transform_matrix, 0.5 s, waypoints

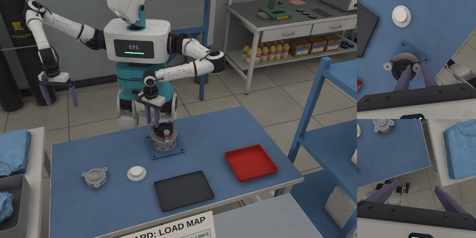R 395 -321 226, 0 0 -100, 0 -100 0, 128. L 393 131 144, 0 0 -100, -39 -92 0, 36. Base. Camera 1463 395 1068, -77 -10 -63, -13 99 0
right matrix: 1.000 0.000 0.000 0.395 0.000 -1.000 0.001 -0.321 0.000 -0.001 -1.000 0.226; gripper: 0.128
left matrix: 0.920 -0.391 0.002 0.393 -0.391 -0.920 -0.002 0.131 0.003 0.001 -1.000 0.144; gripper: 0.036
base: 0.000 0.000 0.000

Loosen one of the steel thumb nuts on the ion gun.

left matrix: 0.934 -0.358 0.002 0.394 -0.358 -0.934 -0.005 0.131 0.003 0.004 -1.000 0.144; gripper: 0.000
